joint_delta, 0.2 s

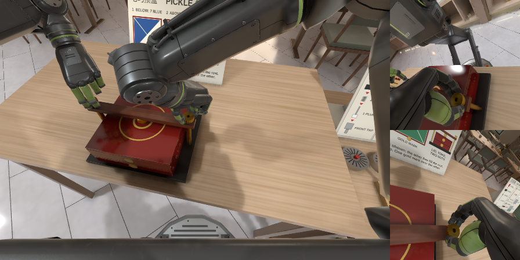R joints 124 -2 -109 109 96 -91 144, 383 22 157, 0 1 -100, 76 -66 0, 20, tips 15 28 124, 24 62 125, 7 64 126, -10 43 56, -22 42 51. L joints 105 47 -106 74 132 -109 -120, 440 295 156, -1 0 -100, 87 48 -1, 19, tips 15 -29 124, 24 -64 126, 5 -63 125, -10 -42 57, -22 -41 52. Torso joints 367. Base. Head 0 55. Camera 96 4 504, 57 0 -82, 0 -100 0

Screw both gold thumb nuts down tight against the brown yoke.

R499501501497504490497485t502530488i498488496m499485493r500500500l500500500 L501500499503498499501485t503472489i497518493m500513494r500500500l501501501
